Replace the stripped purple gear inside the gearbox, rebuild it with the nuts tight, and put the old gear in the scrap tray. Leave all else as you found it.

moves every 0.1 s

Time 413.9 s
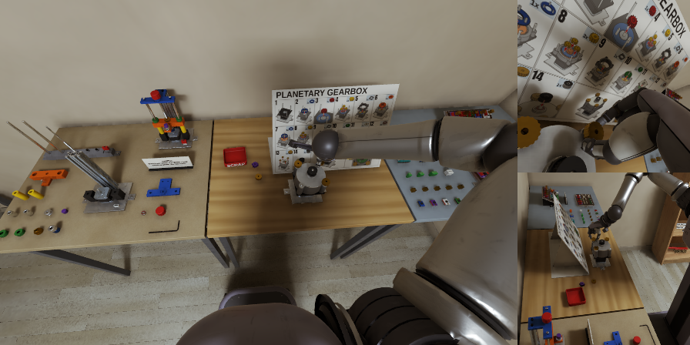C555 R553632351499600500566501575012t513521605i513554605m506537555r492535549e585546291

R499499498500574499500
R499499498500575499500
R499499498500575499500e467523525
R498499498500575500500t503508498i501495499
R498500498500574500500
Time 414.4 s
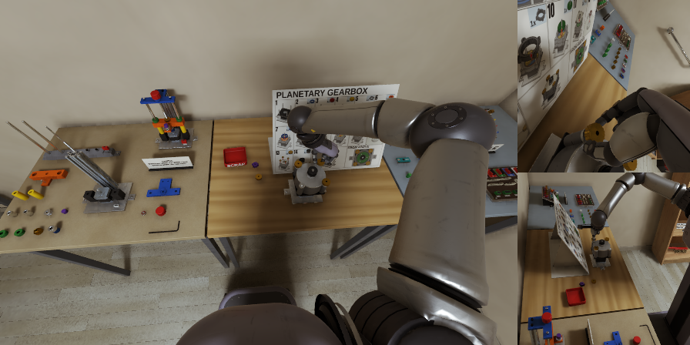C555 R554632351500600500597500477012t510521604i513554605m506537555r492535549e569552303

R498499498500574500500
R499499498500575500500
R499499499500575500500
R499499499500575500500
R499499499500574500500
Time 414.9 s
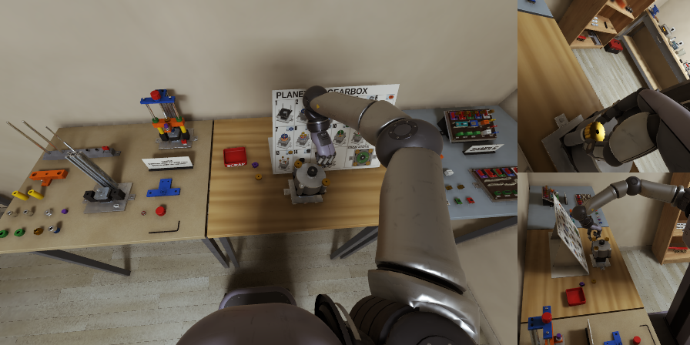C555 R553632351500600500536500407012t512522604i513555605m506537555r492535549e564563307

R499499499500574500500
R500499499500575500500
R500499500500575500500
R500499500500575501500
R500499500500575501500
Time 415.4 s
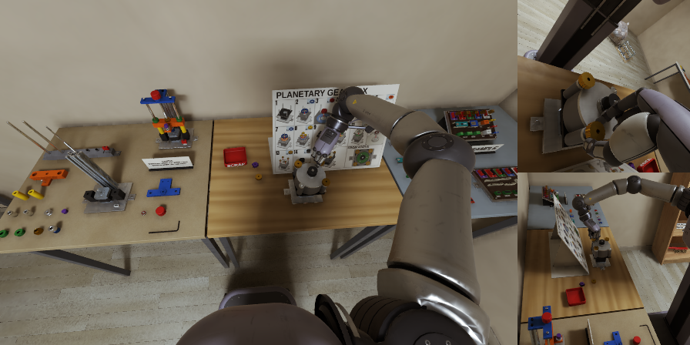C555 R553632351501600501435501424011t512522604i513556606m506537555r492535549e578565300

R500499499500576501500
R499499499500576501500
R499499499501572501500
R498499499501551501500t502505499i500491498
hold
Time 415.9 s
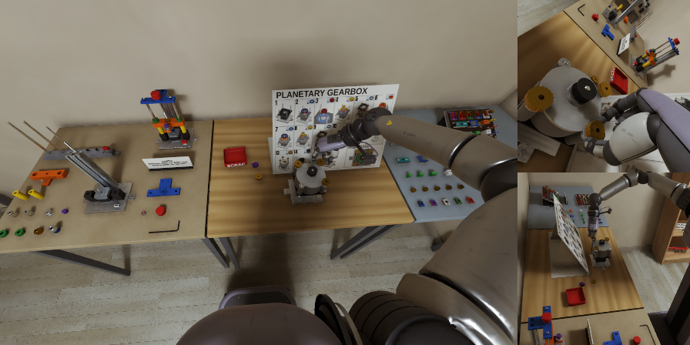C555 R553632351501600499403501526011t512523604i513557606m506537555r492535549e596560283

R498499500501510501500
R499499500
hold
hold
R499499499500494500500t501503499i501496499
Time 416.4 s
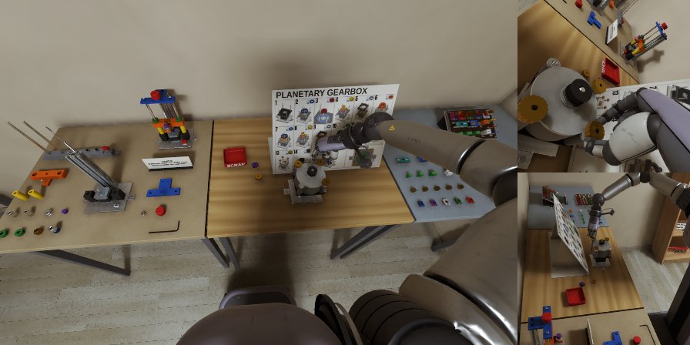C555 R553632351500600500406500534011t513523604i512556606m506537555r492535549e598559281

R500498499500485500500t500499500i500499500
R500496499500465499500t500498500i500501500
R500494499500446499500t500497500i500503500
R499493499500432500500t500497500
R498493499500427500500t500499500
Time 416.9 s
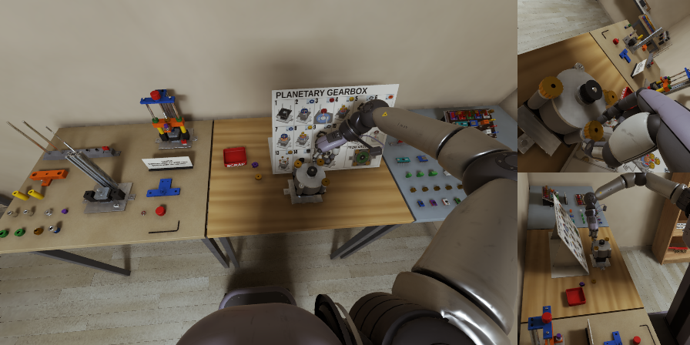C555 R553631351501600500400501492015t513520604i512560606m506537555r492535549e590562291

R497495499500424501500
R498497498500424500500
R498498498499424500500i500501500m500500502r500500501
R499498498499424499500t499499501m500500504r500499503
R499498499499424499500m499500505r500499504
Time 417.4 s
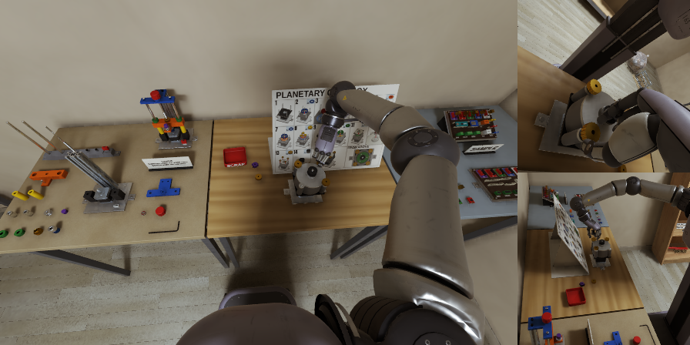C555 R553630351499600501470501404016t513520604i512560606m506537557r492535550e569565305

R500498499500424499500m499500505r500499504
R500498499500423499500m500500502r500499503
R500498499500423499500m500500502r500500502
R499498499500424499500m500500502
R499499499500424499500r500500501
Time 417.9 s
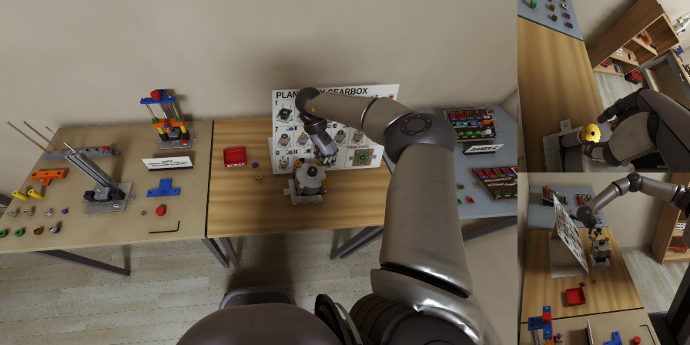C555 R553630351500600501572501431017t513519605i512561606m505536561r492534555e566557305

R499499499500424499500i500499500
R499499499500424499500
R498498499499424500500
R498499499499424500500
R498501498500424500500
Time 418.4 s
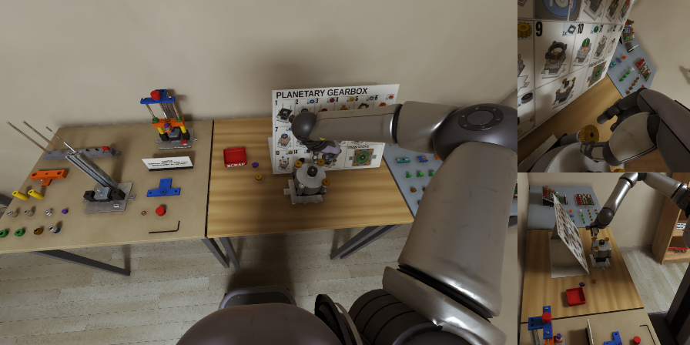C555 R554630351500600500595500532017t513519605i512560606m505536562r492534555e577548297

R497503498500424500500
R497504498501424499500
R497505498501428499500
R498504498501448499500
hold
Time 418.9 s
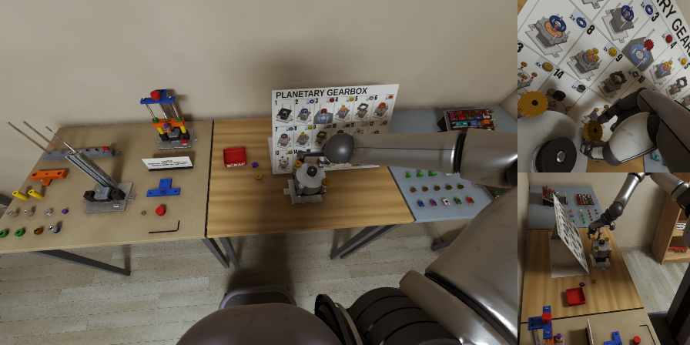C555 R553632351500600500528500596017t513519605i512560606m505536562r492534555e593548283

R498500500501489500500
hold
hold
hold
Rt500506500i500493500
hold
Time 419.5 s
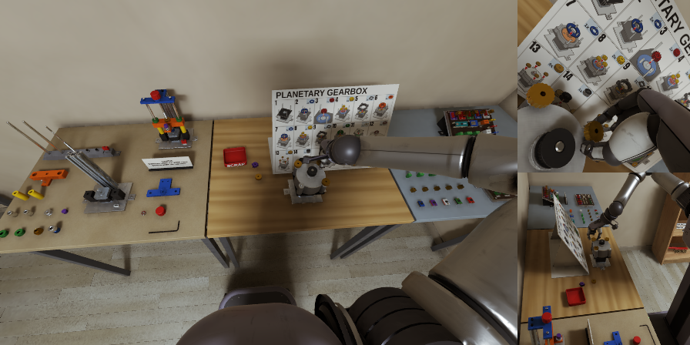C555 R553632351500600501512499599017t513519605i512560606m505536562r492534555e595548281

Rt500506500i500492500
Rt500502499i500496499
Rt500506498i501492498m500500499r500500499
Rt501511497i502488496m500500497r500500497
R499500499499513500500t501512497
R499499499499537500500t501512497i502488497m500500497
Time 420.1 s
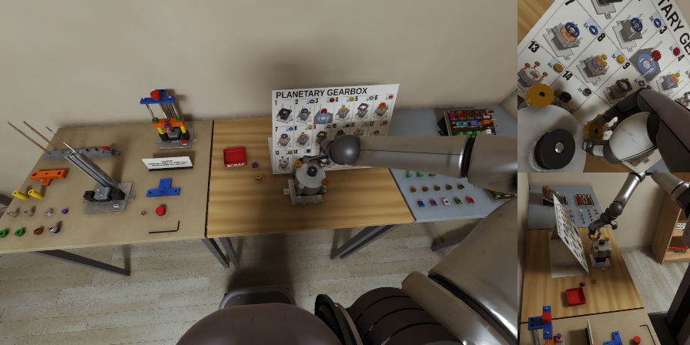C555 R553632351500600500515500599011t512522605i513555606m505537560r492534553e594548282

R499499499499559500500m500500497r500500498e468498533
R499499499500572500500r500500498
R499499499500576499500t502508498i501492497m500500497r500500498
R499499499500578499500t502510498i501491497r500500498
R499499499500578499500i501491497m500500497r500500498
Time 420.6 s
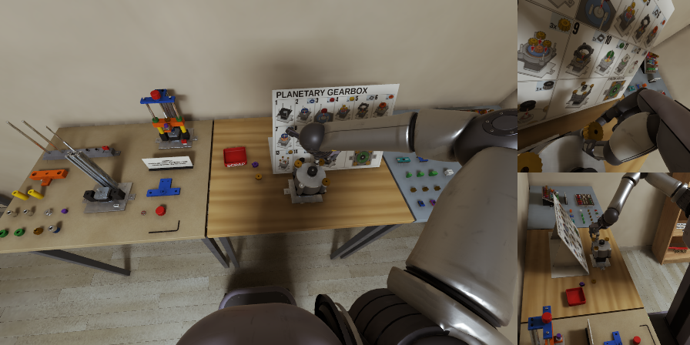C555 R554632351499600500590501544012t511521605i513554605m505537556r492534550e579548296

R498499499500578499500t503513497i501490497r500500498
R498499499500578500500i501491498m500500498r500501498
R498499499500578500500t504513497m500501498
R499499499500578500500
R499500499500578500500
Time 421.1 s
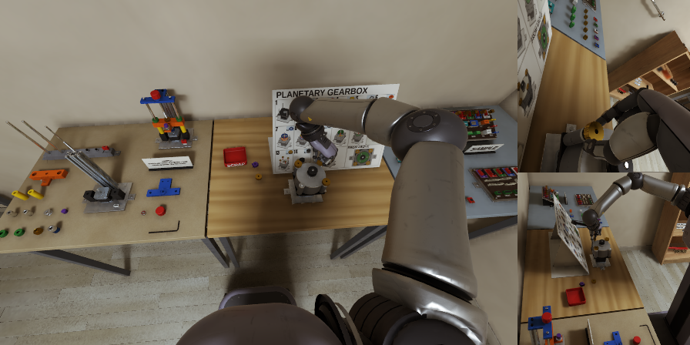C555 R553632351500600500578500438011t511522605i513555606m505538553r492535548e566557305

R499499500500577500500i502489497r499501499
R500499500500577500500
R500500500500577500500
R500500500500578500500
R501500500500578500500
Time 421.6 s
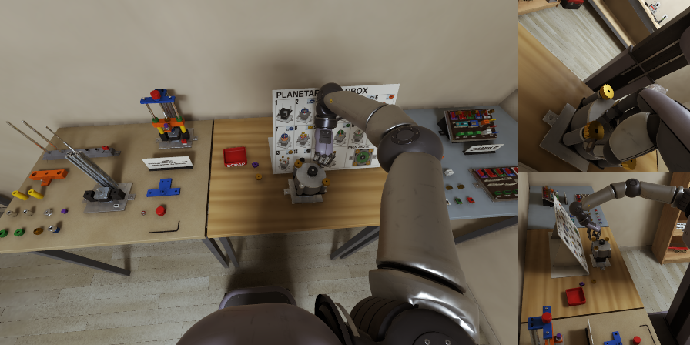C555 R553632351500600500490500401011t512522605i513555606m505538553r491536547e567566306

R501499500500578500500
R501499499500578500500
R501499499500579500500
R501499499500579501500
R501499499501579501500
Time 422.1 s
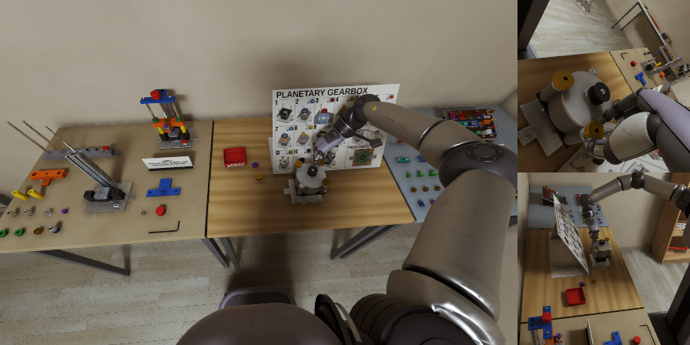C555 R553632351501600500403501477011t512523604i513556606m505538553r491536547e588562292

R500499498501565502500
R499499498501541502500t504510498r500501500
hold
hold
hold
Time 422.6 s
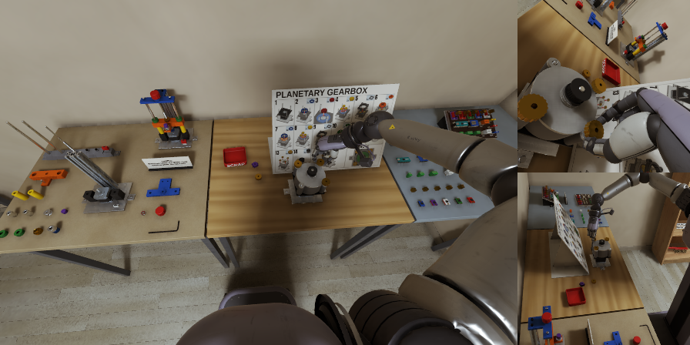C555 R553632351499600499406500534011t513523605i513556606m505538553r491537547e597559281

hold
R499499498501494500500t503508498i501490497
R499499498501485499500t501503499i500497499
R499497498501465499500t500499500i500501500
R499495498500446499500t500498500i501502500
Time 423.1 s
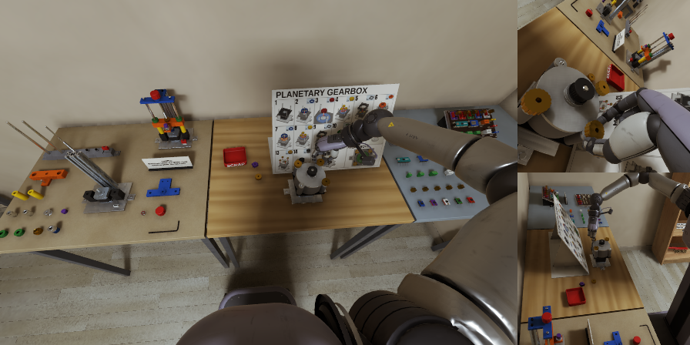C555 R553632351500600500402500519012t513523605i512558606m505538553r491537547e596560284

R499493499500432500500t500496500i501502500
R498493499500426501500t500495500i501503500
R498494499500424501500i500503499m500499504r500499503
R498496498499424500500t500498500i500501499m500498506r501497505
R499497498499424500500m500499507r501498505
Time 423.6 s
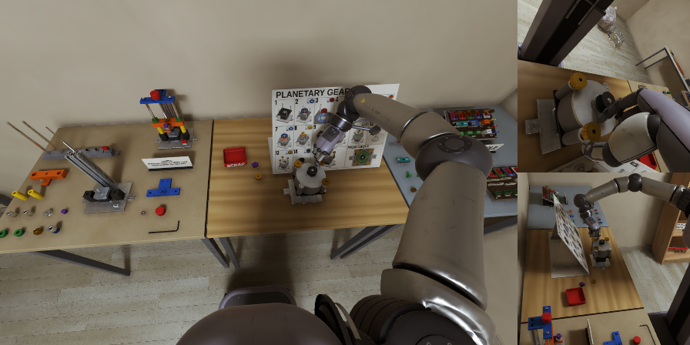C555 R553630351500600501425501434018t513518605i513561606m505537555r491536548e577564301

R499498499499424499500m500500505r500499505
R499499499500424499500i500499500m500501504r500500504
R500499499500424499500
R500498499500423499500
R500498499500423499500
